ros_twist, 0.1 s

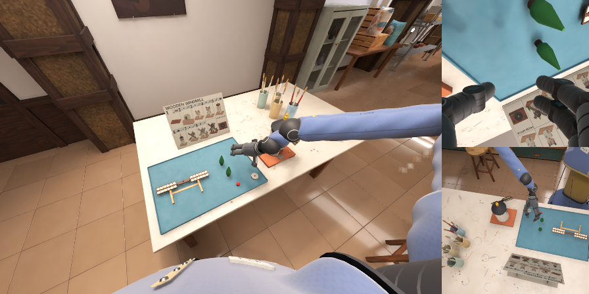R 675 -146 137, 53 33 -78, -6 93 36, 54, tips 0 -39 176, 15 38 178, -15 37 178. Base. Head -3 47. Camera 135 -11 777, 68 -3 -73, -5 -100 0

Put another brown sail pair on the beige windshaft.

twist: {linear: {x: -0.001, y: 0.170, z: 0.020}, angular: {x: 0.04, y: 0.40, z: -0.48}}
gripper: {position: 0.054}
thumb: {thumb_x: 0.000, thumb_y: 0.000, thumb_z: 0.000}
index: {index_x: 0.000, index_y: 0.000, index_z: 0.000}
middle: {middle_x: 0.000, middle_y: 0.000, middle_z: 0.000}
cmd_vel: {linear: {x: 0.000, y: 0.000}, angular: {z: 0.00}}
head: {pan: 0.00, tilt: 0.00}
